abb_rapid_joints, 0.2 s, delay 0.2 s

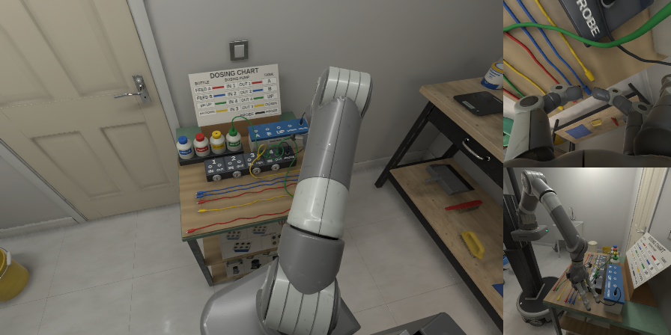R joints 45 55 4 83 -26 45 6, 526 -457 832, -1 -12 -99, 65 -75 8, 15, tips 0 -20 158, 30 124 157, 0 18 160, -30 125 157. Torso joints 801. Base. Head -28 50. Camera 8 120 1666, 57 -29 -77, -46 -89 0
MoveAbsJ [44.6,55.4,3.8,82.9,-25.7,44.6,6.1], vmax, fine, tool0;
g_MoveTo 15.2;
Set_thumb [0.0,-20.1,158.3];
Set_index [30.3,124.4,156.7];
Set_middle [0.0,18.4,160.1];
Set_ring [-30.3,124.6,156.9];
Set_torso [801.2];
Set_base [0.0,0.0,0.0];
Set_head [-27.5,50.3];

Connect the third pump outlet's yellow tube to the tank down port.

MoveAbsJ [45.2,57.2,4.6,81.3,-25.3,43.5,5.3], vmax, fine, tool0;
g_MoveTo 15.3;
Set_thumb [0.0,-20.0,158.4];
Set_middle [0.0,18.6,160.3];
Set_ring [-30.3,124.6,157.1];
